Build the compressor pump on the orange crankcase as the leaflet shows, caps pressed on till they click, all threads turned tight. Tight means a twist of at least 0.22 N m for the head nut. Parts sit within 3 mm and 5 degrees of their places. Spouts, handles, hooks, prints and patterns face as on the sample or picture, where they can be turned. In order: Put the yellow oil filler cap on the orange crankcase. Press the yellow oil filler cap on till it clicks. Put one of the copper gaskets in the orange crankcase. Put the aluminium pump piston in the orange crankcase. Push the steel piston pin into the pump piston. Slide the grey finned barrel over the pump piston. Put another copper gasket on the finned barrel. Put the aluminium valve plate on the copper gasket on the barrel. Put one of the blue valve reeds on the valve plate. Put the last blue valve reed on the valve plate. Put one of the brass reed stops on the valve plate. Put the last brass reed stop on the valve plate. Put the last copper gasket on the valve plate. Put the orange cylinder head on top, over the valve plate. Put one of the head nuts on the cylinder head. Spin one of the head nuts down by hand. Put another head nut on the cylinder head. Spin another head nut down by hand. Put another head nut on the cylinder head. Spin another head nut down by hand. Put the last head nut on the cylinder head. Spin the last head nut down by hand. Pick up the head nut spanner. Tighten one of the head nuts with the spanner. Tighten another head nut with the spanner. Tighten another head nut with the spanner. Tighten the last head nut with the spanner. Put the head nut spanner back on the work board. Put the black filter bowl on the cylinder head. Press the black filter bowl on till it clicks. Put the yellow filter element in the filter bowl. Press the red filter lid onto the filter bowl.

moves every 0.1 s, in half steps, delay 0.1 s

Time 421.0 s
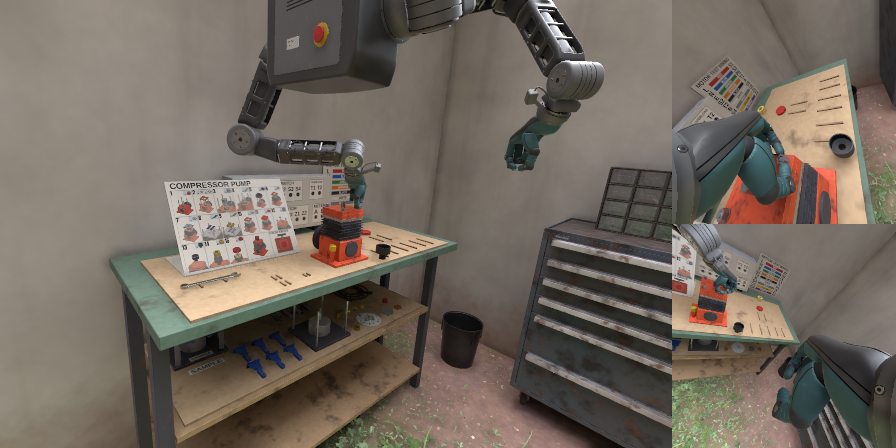C514 R614512455499600500494499600006t517531606i518562607m507544574r490540566e601397486 L523558541499600501479501402004t518467607i518440608m506456574r490460566e427503527

Lt500500499i500501499
Lt500497497i500503497m500500497r500500498
Lt501495496i501505496r500500497
Li501505497m501500497
Lt501494498i501505498m501500497r500500497
L502498502500522500500m500500497r500500497
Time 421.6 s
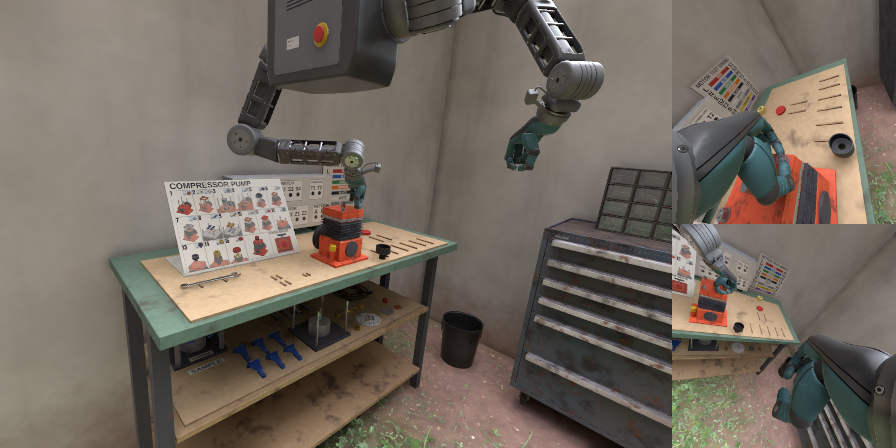C514 R614512455499600500494499600006t517531606i518562607m507544574r490540566e601397486 L523558541499600501479501402003t518466606i519440607m506456571r490460563e427503527

L504500502500568500500m500500497e462474585
L504500502500606500500m500500497r500500497
L502500502500620500500
L504500500500620500500m500500497r500499497e476428653
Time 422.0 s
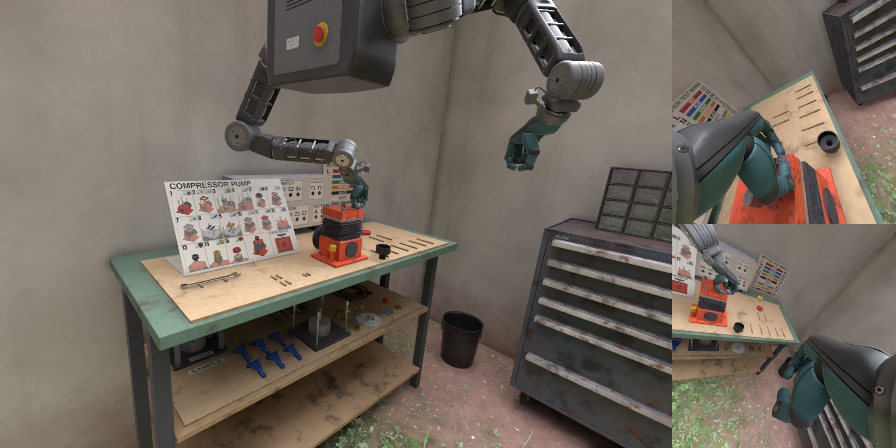C514 R614512455499600501494499600006t517531606i518562607m507544574r490540566e601397486 L524558541499600501442500418003t518466606i519441607m506456567r490460560e421499542

L504500500498618500500
L502500498498616500500m500500497
L502500498498608500500m500499498r500499499
L502500498498600500500
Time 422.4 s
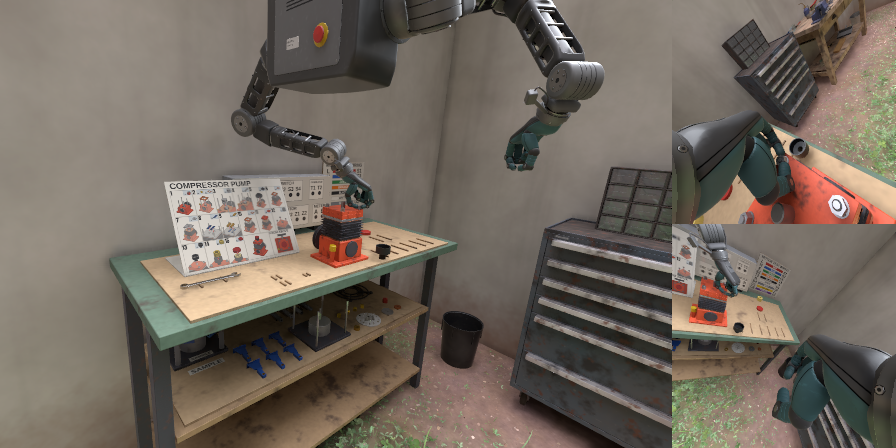C514 R614512456499600501494499600006t517531606i518562607m507544574r490540566e601398486 L525558541499600502401499488003t518467606i519441607m507456564r490459557e420484571

L502500498498594500500
L502500498498588500500
L502500498498586500500
L502500498498584502500
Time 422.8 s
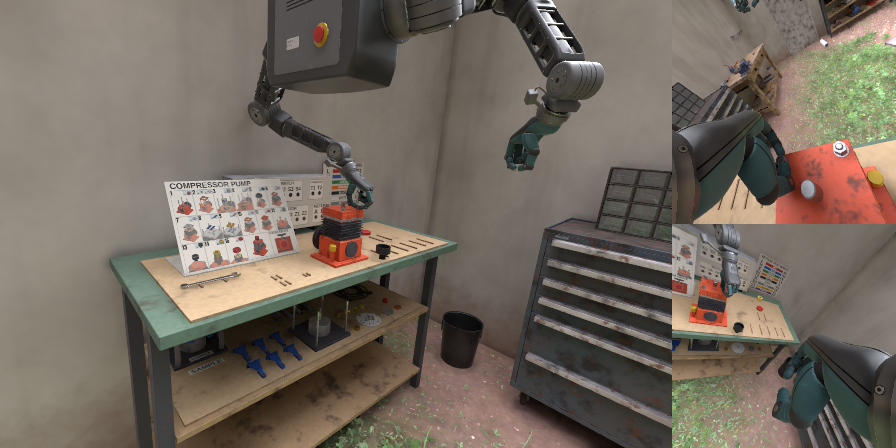C514 R614512456499600501494499600006t517531606i518562607m507544574r490540566e601397486 L525558541500600502418498558004t518467606i519441607m507455563r490458556e434471591

L500500498498586502500
L500500496498592502500
L500500496498604502500
L500500496498616502500
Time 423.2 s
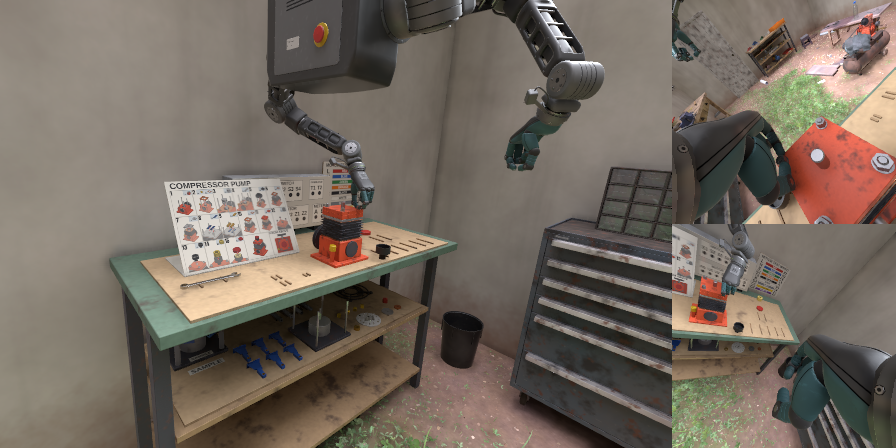C514 R614512456499600500494499600006t517531606i518562607m507544574r490540566e601397486 L525558541499600502468498595004t518466607i519441607m507455563r490458556e449471596

L500500496498620500500
L498500496498620500500e612510493
L498500496500620502500
L498500496500620502500
